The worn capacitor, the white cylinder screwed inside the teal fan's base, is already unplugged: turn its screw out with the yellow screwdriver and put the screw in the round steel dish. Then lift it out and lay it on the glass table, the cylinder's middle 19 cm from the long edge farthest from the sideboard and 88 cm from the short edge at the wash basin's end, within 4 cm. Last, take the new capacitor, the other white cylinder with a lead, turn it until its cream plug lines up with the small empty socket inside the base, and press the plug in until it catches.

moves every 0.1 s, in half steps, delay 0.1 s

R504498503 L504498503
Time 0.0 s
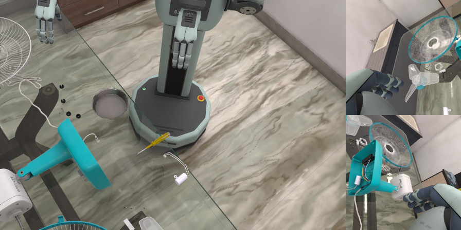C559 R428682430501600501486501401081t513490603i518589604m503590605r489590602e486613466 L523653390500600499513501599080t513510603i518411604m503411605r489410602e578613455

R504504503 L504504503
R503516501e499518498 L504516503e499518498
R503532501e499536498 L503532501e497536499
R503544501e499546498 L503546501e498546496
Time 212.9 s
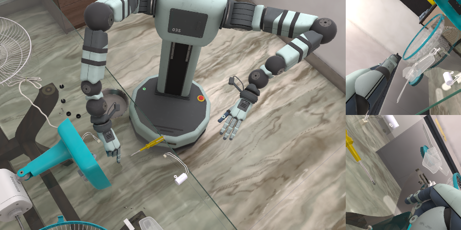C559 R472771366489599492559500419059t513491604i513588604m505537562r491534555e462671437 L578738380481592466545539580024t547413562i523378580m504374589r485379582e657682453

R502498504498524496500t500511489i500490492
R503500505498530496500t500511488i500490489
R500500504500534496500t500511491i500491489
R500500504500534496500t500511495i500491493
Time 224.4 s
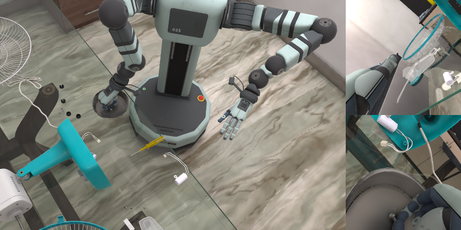C559 R464778419500600500418500443000t516532590i516542592m505537554r492536548e474666436 L578738380481592466545539580024t547413562i523378580m504375591r485379582e657682453

Rt500499500i500501500
Lm500497496
Rt500496500i499506500m500500502r500499503
Rt500493500i499509500r500499504 Lm500501500
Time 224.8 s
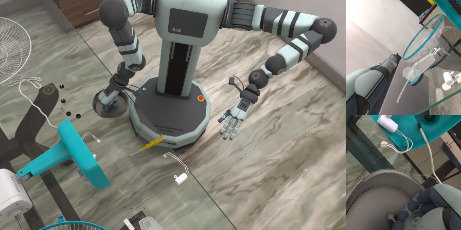C559 R464778419500600500418500443000t515531590i516543592m505537555r492536549e474666436 L579738380481592466545539580024t547413562i523378580m504374589r485379582e657682453

Rt499492501i499510500m500500506r500499504 Lm500497497
Rt499495500r500499504
Rt499499500m500500505
Rt500501500 Lm500500499
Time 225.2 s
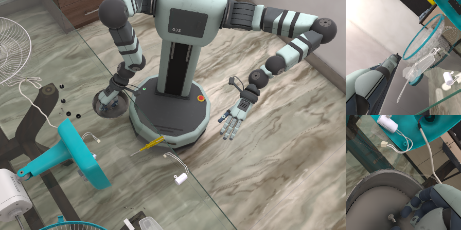C559 R464778419500600500418500443009t515523591i515553592m505537560r492534554e474666436 L579738380481592466545539580025t547413562i523378580m504372588r485379582e657682453

R499498503t500502500r500500501 Lm500500499
R499492503t500501500
R499484503t500499500i499502500 Lm500501500
R499466503 Lm500497496
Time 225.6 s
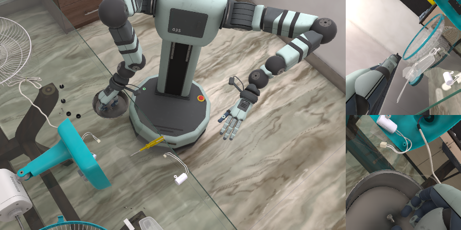C559 R464777419500600500418501443008t514525591i515554592m505537562r492534555e474665436 L578738380481592466545539580024t547413562i523378580m504374590r485379582e657682453

R499454503
R499468503
R498488501
R498498501
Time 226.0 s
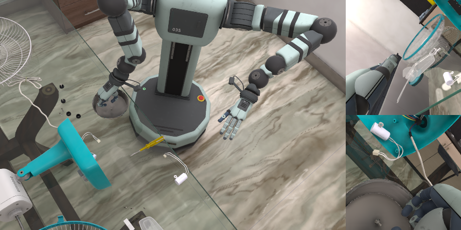C559 R464770419500600500418500443010t514524591i514556592m505537562r492534555e473659441 L579738380480592466545539580024t547413562i523378580m504374589r485379582e657682453

hold
R499496503t500498500i500501500
R499478498i500502500
R497458490498498501500t500498500 Lm500501500
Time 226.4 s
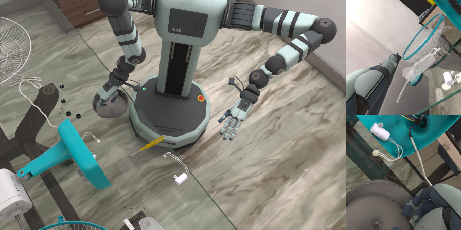C559 R464770419500600500418501443011t514523591i514556592m505537562r492534555e473658441 L578739380481592466545539580024t547413562i523378580m504374589r485379582e657682453

R496450473494492505500 Lm500497496
R495456458488486508500
R493466454488486508500
R493478463490488507500 Lm500497496
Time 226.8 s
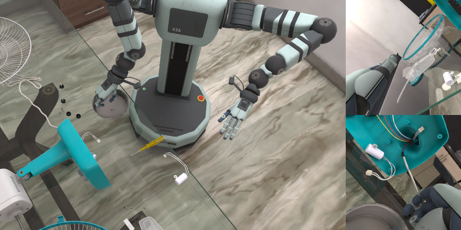C559 R463760412497600495422494437013t514521591i514558592m505537562r492534555e472652447 L579738380480592466545539580024t547413562i523378580m504374589r485379582e657682453

R496488482
R498496496 Lm500501500
Lm500497497
hold
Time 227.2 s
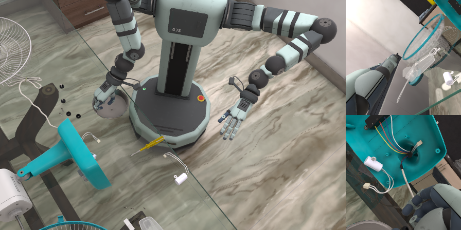C559 R462758408494600492425490434013t514521591i514558592m505537562r492534555e472651448 L578738380481592466545539580024t547413562i523378580m504374590r485379582e657682453

hold
Lm500500499
Lm500500499
hold
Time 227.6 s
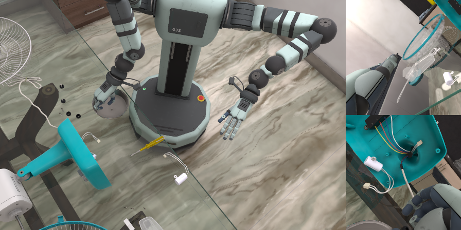C559 R462758408494599492425490435013t514521591i514558592m505537562r492534555e472651448 L578738380481592466545539580025t547413562i523378580m504373588r485379582e657682453

Lm500501500
Lm500497496
hold
hold
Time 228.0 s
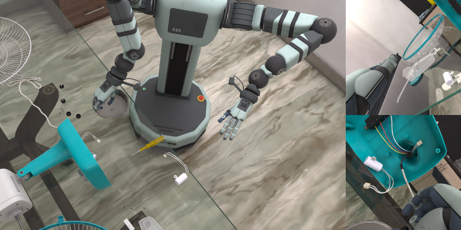C559 R462758408494599492425490435013t514521591i514558592m505537562r492534555e473651448 L578738380481592466545539580024t547413562i523378580m504375591r485379582e657682453

Rt500499501i500501501
Rt500494507i498507508
Rt500484513i498519513
Rt501474511i499525510
Rt500476506i501520504
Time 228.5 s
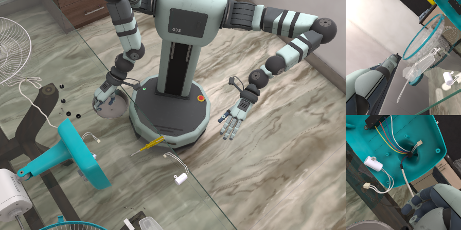C559 R462758408494599492425490435024t514515598i512567601m505537562r492534555e473651448 L578738380481592466545539580024t547413562i523378580m504374589r485379582e657682453

Rt498483500i501512499 Lm500501500
Lm500497496
hold
hold
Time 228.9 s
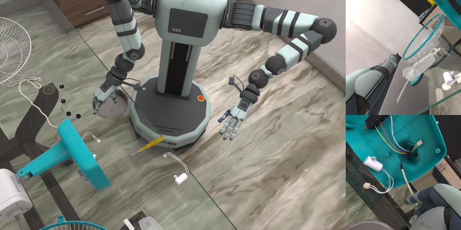C559 R462758408494599492425490435058t514491604i513587604m505537562r492534555e472651448 L578738380481592466545539580024t547413562i523378580m504375591r485379582e657682453

R499500498498498501500t500502501i500499500 Lm500497496
R498500487496494504500t500509501i500496500
R498502474492488506500t500513501i500494500 Lm500501500
R497502459487484511500t500514500i500493499 Lm500497497
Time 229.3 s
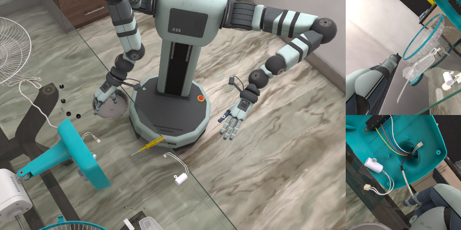C559 R462759407493599490426488433055t513492604i513582606m505537562r492534555e473651447 L578738380481592466545539580024t547413562i523378580m504374589r485379582e657682453

R499502449484480512500t500512500i500495498
R500500442480476514500t500511500
R498502438479474515500t500506500i500496499e496532475 Lm500500499
R496502437479474517500t500504500i500495500e490536476 Lm500500499
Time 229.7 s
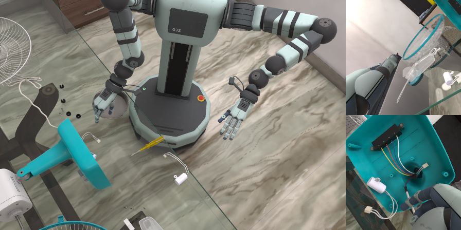C559 R462759396487597478438475425034t513508604i513573605m505537562r492534555e475656443 L579738380481592466545539580025t547413562i523378580m504372587r485379582e657682453

R492504439481476516500t500502500i500494500e490532480
R488508444484480512500t500499500i500498500 Lm500501500
R480514452487484509500t500505500i500495500m500500499r500500499 Lm500497496
R472520458488486508500t500501500i499499500m500500501r500500501
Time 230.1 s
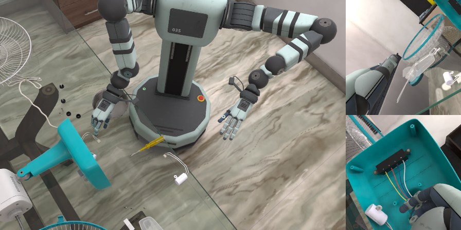C559 R461760382482591463456459420028t513512604i513568605m505537562r492534555e473662438 L578739380481592466545539580024t547413562i523378580m504375590r485379582e657682453

R467522461490488507500t500502500i500498500m499500500r500500501
R469522464492490506500t500499500m500500501
R475518472495492503500
R486510485496496502500
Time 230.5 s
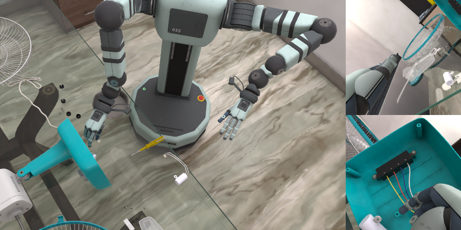C559 R454765372481587455465451420025t513514604i513566605m505537562r492534556e471669435 L578738380481592466545539580024t547413562i523378580m504374589r485379582e657682453

hold
hold
hold
R497504499505496497500 Lm500501500
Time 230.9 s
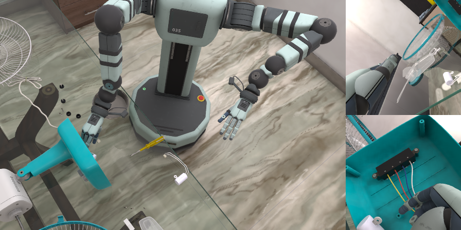C559 R453766370481586454467450420026t513513604i513565605m505537563r492534556e471671434 L578738380481592466545539580024t547413562i523378580m504374589r485379582e657682453

R496510496509492496500t500505500i500495500m500500499r500500499 Lm500497496
R496514496511492495500t500501500i500499500 Lm500497496
R496514496512492496500
R496514496510492497500
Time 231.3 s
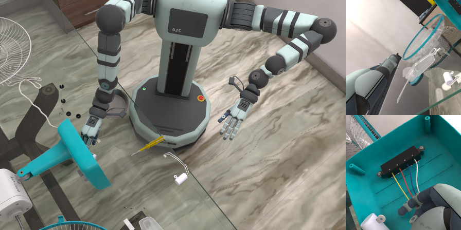C559 R452768369485589458469455416022t513515604i513563605m505537562r492534555e472671434 L578738380481592466545539580024t547413562i523378580m504374590r485379582e657682453

R496514496m500500501
R496516493501498497500
R496520493
R495520494
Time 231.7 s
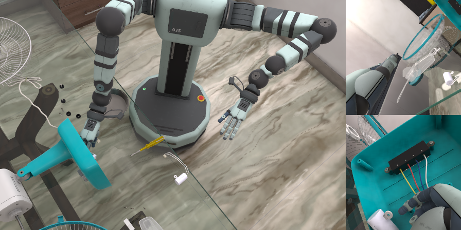C559 R452772368488591461472459413024t513514604i513564605m505537563r492534555e471673433 L578738380481592466545539580024t547413562i523378580m504374589r485379582e657682453

R497518495500500500500
R498512496
hold
hold
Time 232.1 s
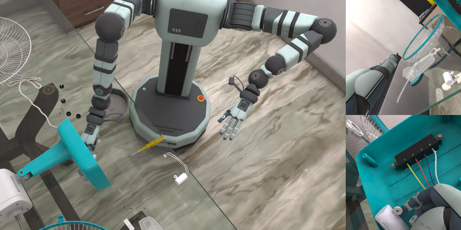C559 R451776366488591461472460413024t513514604i513564605m505537563r492534555e471677432 L578738380481592466545539580024t547413562i523378580m504374589r485379582e657682453

hold
R499498503
hold
R499496503
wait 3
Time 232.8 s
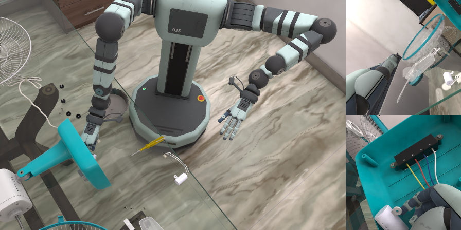C559 R451776366488591461472460413024t513514604i513564605m505537563r492534555e471677432 L578738380481592466545539580024t547413562i523378580m504374589r485379582e657682453

Rt500503500i500497500 Lm500501500
Rt500505500i500496500 Lm500497496
Ri500496500
Rt500504500i500496500
Rt500504500i500496500 Lm500497496
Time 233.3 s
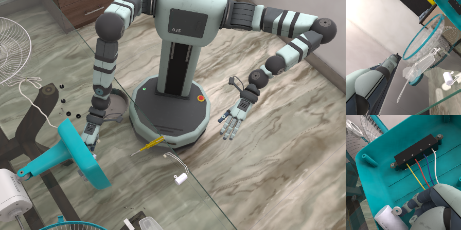C559 R451776366488591461472460413018t513518604i513560605m505537563r492534555e471677432 L578738380481592466545539580024t547413562i523378580m504374589r485379582e657682453

Rt500504500i500496500
Rt500504500i500496500 Lm500501500
Rt500504500i500501500 Lm500497497
Rt500504500
